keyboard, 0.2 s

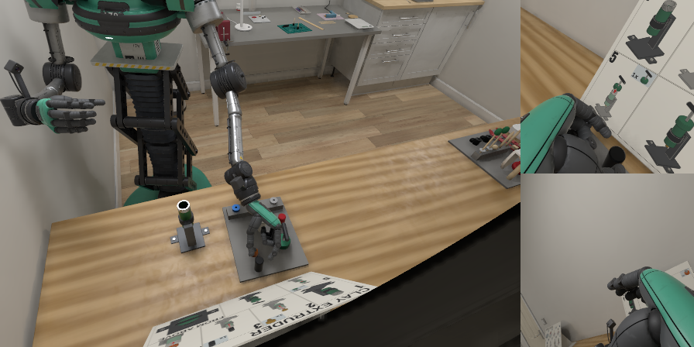R -364 385 559, 96 6 28, 28 -43 -86, 96, tips 15 -12 123, 21 106 124, 4 106 125, -13 107 122, -28 104 102. L 48 667 344, -15 64 -75, -98 0 19, 21, tips 15 -22 125, 15 -72 125, 6 -43 74, -10 -40 66, -21 -39 59. Camera 737, 5 73 69, 100 -7 0

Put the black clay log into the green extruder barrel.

L> a1 f12 s7 x1
